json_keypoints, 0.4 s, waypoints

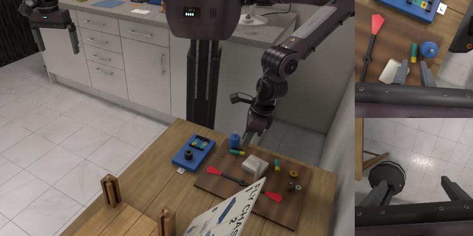R 414 -428 1125, 0 0 -100, 0 -100 0, 110. L 473 197 880, -2 -21 -98, -100 8 0, 24. Base. Camera 1183 109 1480, -79 -15 -60, -18 98 -1
{"right": {"points": [414.1, -428.4, 1244.9, 413.8, -363.1, 1125.1, 413.9, -493.1, 1124.8]}, "left": {"points": [475.3, 222.4, 996.8, 451.0, 199.0, 879.6, 494.9, 195.5, 879.5]}, "base": [0.0, 0.0, 0.000]}

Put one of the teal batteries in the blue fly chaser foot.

{"right": {"points": [414.9, -428.2, 1244.7, 414.7, -363.1, 1124.8, 414.8, -493.1, 1124.7]}, "left": {"points": [475.3, 221.5, 951.6, 450.8, 198.2, 834.4, 494.7, 194.7, 834.2]}, "base": [-0.2, 0.2, 0.000]}
